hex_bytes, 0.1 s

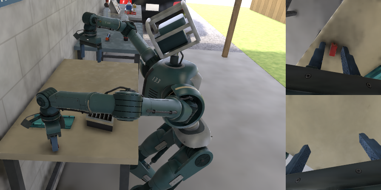R -251 473 1244, -1 100 0, -87 0 49, 104. L -297 638 713, -1 100 0, -45 0 89, 34. Base. Camera 656, 4 48 87, 100 -7 0

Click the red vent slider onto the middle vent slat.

8008008008008008000DC800800800800800800FFF800800800
